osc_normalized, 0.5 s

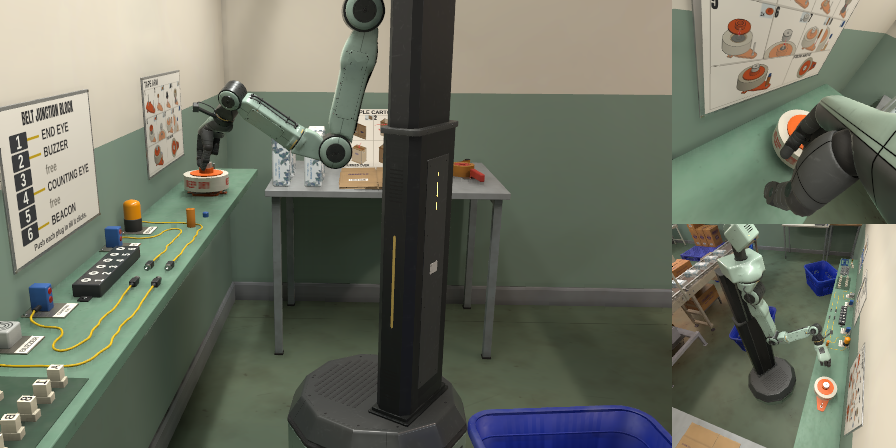R 526 229 135, 14 21 -97, 84 -54 0, 21, tips 20 28 149, 20 85 150, 8 52 86, -13 48 79. Base. Camera -999 1673 533, 55 -79 -28, -82 -57 1

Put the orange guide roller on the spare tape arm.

[-0.478, 0.544, -0.110, 0.236, -0.126, 0.245, 0.61, -0.004, -0.006, 0.001, 0.000, 0.000, 0.000, -0.006, -0.001, 0.007, 0.000, 0.000, 0.000, 0.000, 0.000, 0.000]
